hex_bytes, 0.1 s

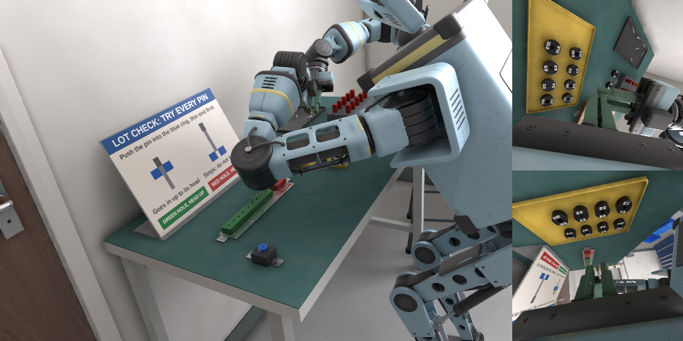R 106 430 1249, -25 65 -72, 95 1 -32, 13. L 91 411 1225, 20 77 60, 25 -63 73, 3. Base. Camera 575, -7 44 90, 99 16 0

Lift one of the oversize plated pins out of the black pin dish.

82E7ED7707F482A773E1B7FF7D676980E7FF800FF1800800800
